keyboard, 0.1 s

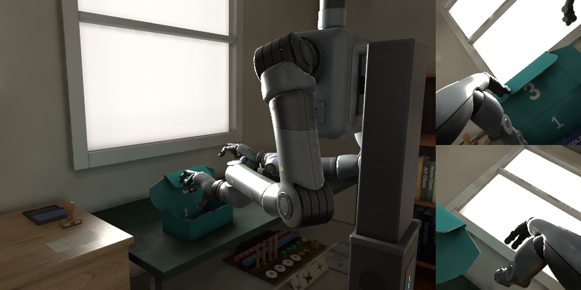R 36 294 1377, -75 52 41, -46 -85 25, 52, tips 17 13 124, 27 81 125, 6 82 124, -13 40 66. L -90 351 1121, -58 65 49, 48 76 -43, 94, tips 17 10 123, 28 -97 126, 6 -104 124, -13 -41 67. Base. Camera 1296, 0 16 99, 100 0 0

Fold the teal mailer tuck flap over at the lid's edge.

R> z26 thumb 0 -3 0 index 0 3 0 middle 0 4 0 L> a8 r16 i2 e1 j2 x13 middle 0 -3 0
